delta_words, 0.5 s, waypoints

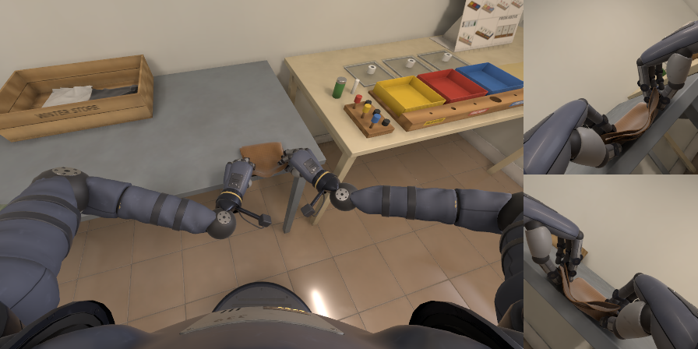R 71 529 413, -44 70 56, -43 -71 56, 0, tips 16 37 126, 23 52 126, 4 53 127, -13 47 122, -27 49 109. L -35 529 387, 16 71 69, -16 71 -69, 2, tips 15 -35 125, 21 -52 126, 4 -52 126, -12 -47 121, -28 -49 109. Base. Head 0 55. Camera 553, 0 82 57, 100 0 0

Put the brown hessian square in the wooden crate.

R up 5 tipnear 1 tipright 1 close 1t502527489i497486494m501491495r500501500l499500500 L up 5 away 1 tipaway 0 close 2t502474491i499513495m500506496r500500500l501500500 E500500
